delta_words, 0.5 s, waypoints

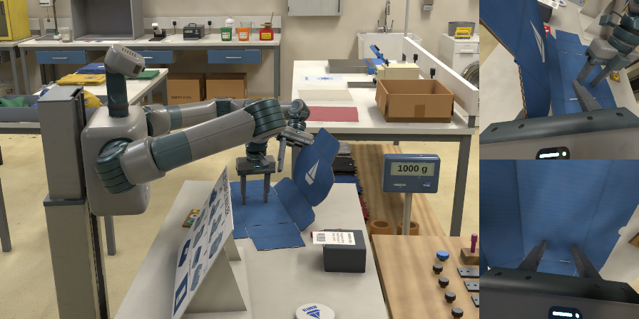R 37 801 1891, -3 98 20, -99 0 -16, 67. L 168 724 1960, -17 69 -71, -91 -38 -15, 70. Base. Camera 1617, -1 33 95, 100 2 0

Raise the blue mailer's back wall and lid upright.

R right 1 down 14 away 1 tipaway 0 open 1 L left 43 down 63 near 10 tipnear 12 ccw 3 tipright 23 close 1 B500500500
